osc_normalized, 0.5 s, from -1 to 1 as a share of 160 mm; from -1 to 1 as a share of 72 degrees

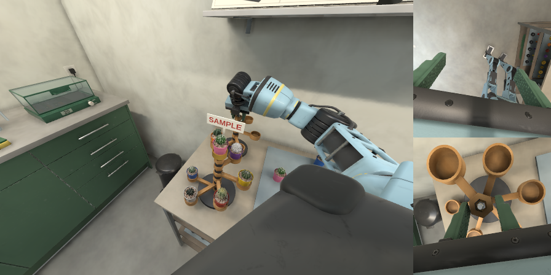R 574 -501 221, 21 -36 -91, -86 -50 0, 41. L 334 396 420, 0 0 -100, 26 -97 0, 110. Base. Head -32 40. Camera 150 -45 590, 65 -41 -64, -53 -85 0

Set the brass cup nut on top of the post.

[-0.067, 0.042, 0.192, 0.003, -0.001, 0.004, 0.21, 0.000, 0.000, 0.000, 0.000, 0.000, 0.000, -1.00, 0.000, 0.000, 0.000, 0.000, 0.000]
